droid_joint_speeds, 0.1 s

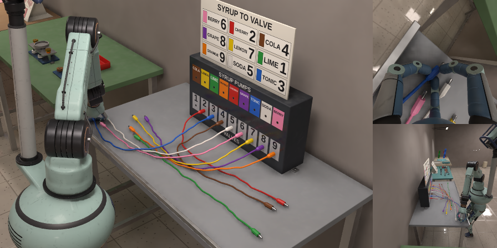R joints -53 43 110 -34 -10 76, 310 504 7, 18 51 -84, 96 11 27, 19, tips 0 -16 132, 16 9 133, -16 9 133. Torso joints 305. Base. Camera -477 -1204 1101, 52 68 -52, 79 -61 0

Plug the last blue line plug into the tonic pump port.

[0.00, 0.03, 0.00, 0.08, -0.02, -0.08, 0.98, 0.000, -0.033, 0.000, -0.026, -0.013, 0.002, -0.023, 0.017, -0.009, 0.000, 0.000, 0.000, 0.00]
